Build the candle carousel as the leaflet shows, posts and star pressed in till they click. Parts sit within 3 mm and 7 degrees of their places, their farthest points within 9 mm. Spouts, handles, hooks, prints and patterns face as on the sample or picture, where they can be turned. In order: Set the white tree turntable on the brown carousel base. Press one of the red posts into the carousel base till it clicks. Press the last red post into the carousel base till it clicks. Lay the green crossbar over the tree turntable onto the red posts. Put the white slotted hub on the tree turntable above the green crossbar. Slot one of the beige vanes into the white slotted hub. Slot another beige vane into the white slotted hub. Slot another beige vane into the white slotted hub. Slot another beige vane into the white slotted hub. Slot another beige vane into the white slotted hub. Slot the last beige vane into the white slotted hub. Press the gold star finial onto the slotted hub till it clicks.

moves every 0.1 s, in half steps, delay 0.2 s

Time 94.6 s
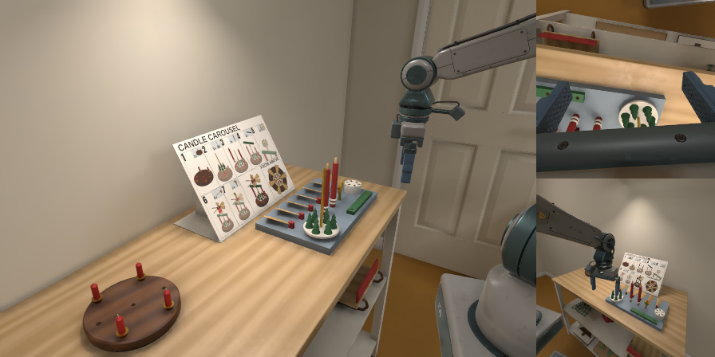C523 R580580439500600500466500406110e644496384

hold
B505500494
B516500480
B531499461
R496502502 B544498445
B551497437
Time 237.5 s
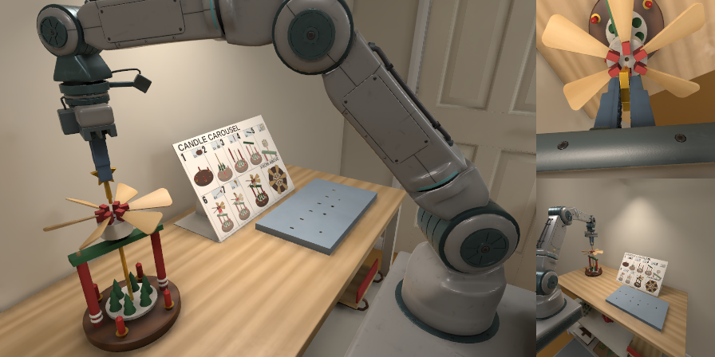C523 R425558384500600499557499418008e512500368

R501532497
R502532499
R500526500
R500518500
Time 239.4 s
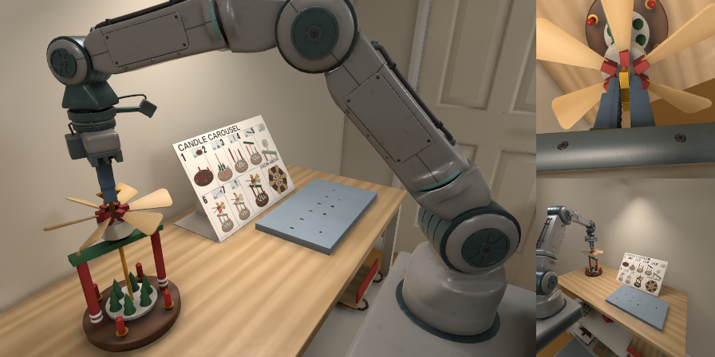C523 R426568384498600500557501418008e512499368

R501502502499464498500
R501500502499472498500
R501500502499488498518
hold
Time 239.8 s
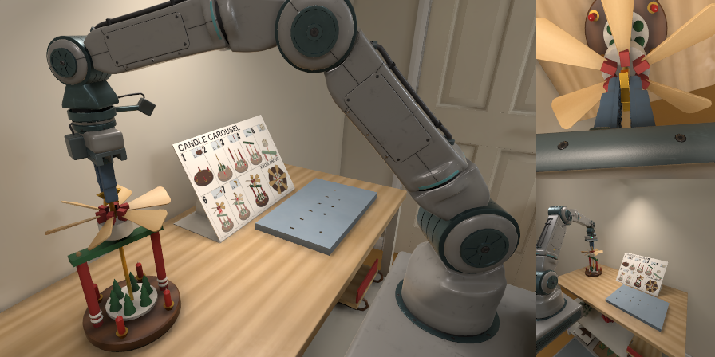C523 R426568384499600499570500428008e512499369

hold
hold
hold
hold
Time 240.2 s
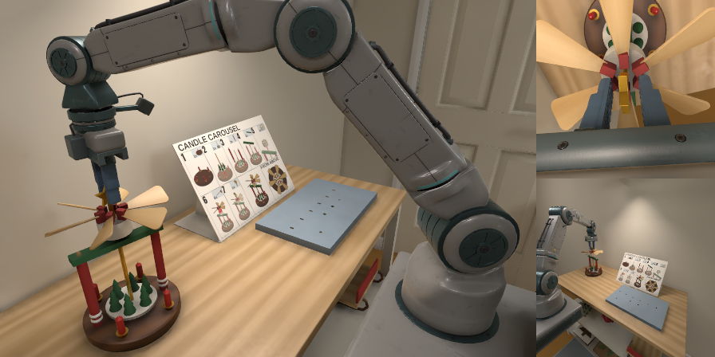C523 R426568384500600499571499429026e512499369

hold
hold
hold
hold
hold
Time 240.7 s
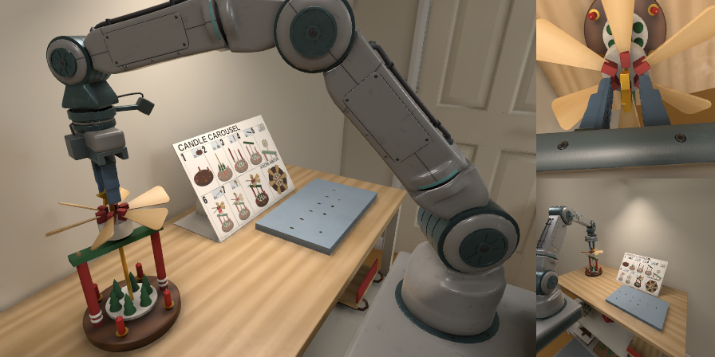C523 R426568384500600499571500429026e512499369

hold
R500486500
R500468500
R502440499
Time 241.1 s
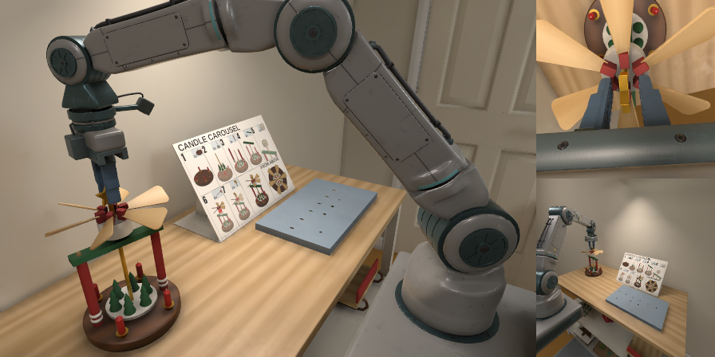C523 R426568384500600499571499429026e512499369

R507424501500500500534
R527424508
R550436516
R572454522e563456495
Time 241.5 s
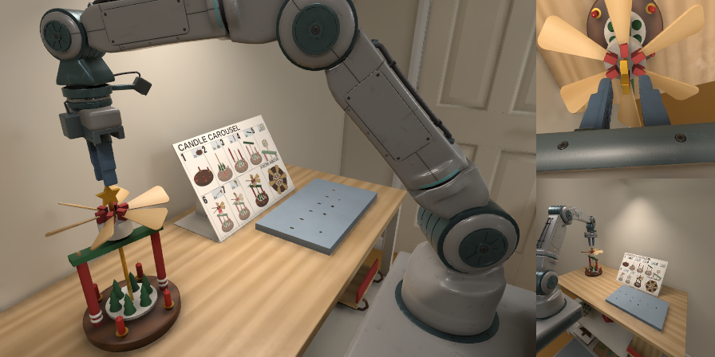C523 R427555384499600499571500429046e515497370

R582468525
R584476524
R582478525
R563482520
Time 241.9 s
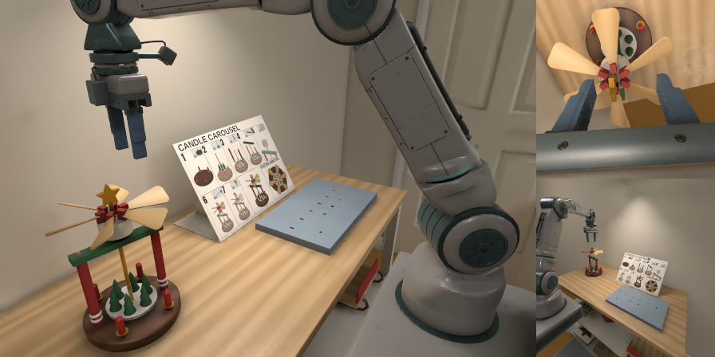C523 R442546389499600499571500429060e530487369

R542488514
R519496506
hold
hold
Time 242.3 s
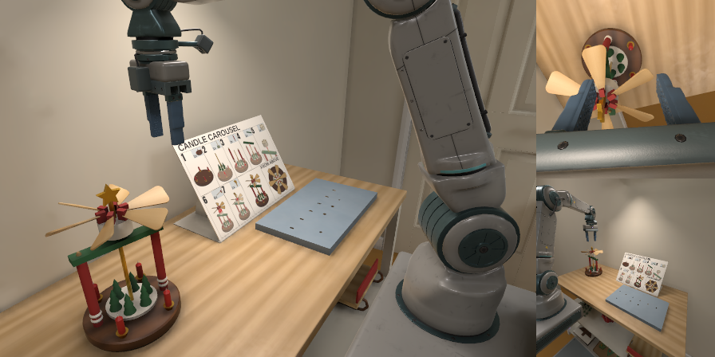C523 R453543392499600499571500429060e538484369

hold
hold
hold
hold
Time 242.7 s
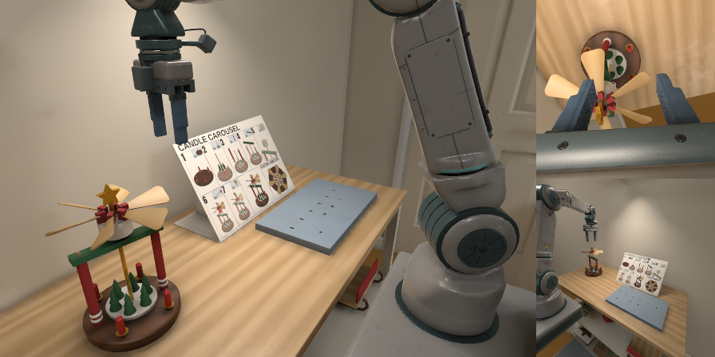C523 R454543392500600499571500429060e539483369

hold
hold
hold
hold
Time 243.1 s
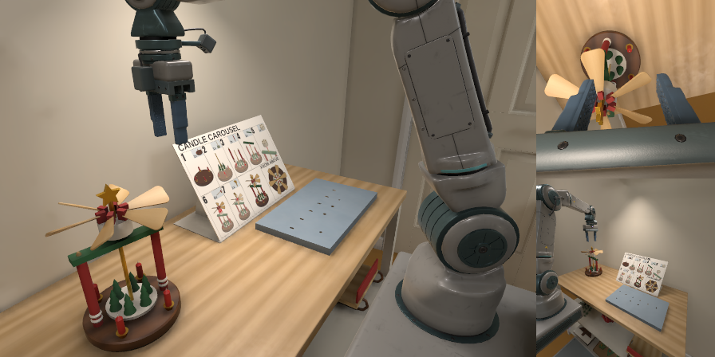C523 R454543392500600499571500429060e539483369

hold
hold
hold
hold
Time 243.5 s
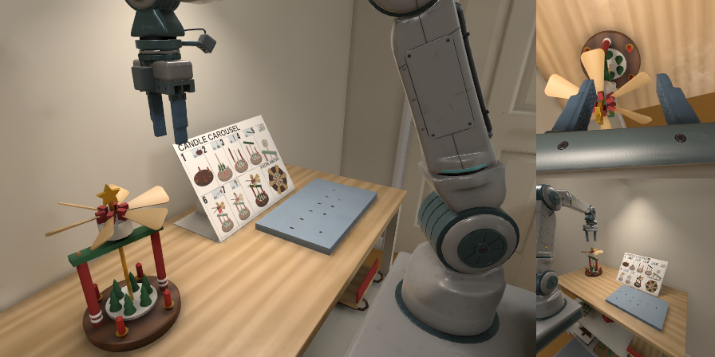C523 R454543392500600499571500429060e539483369

done
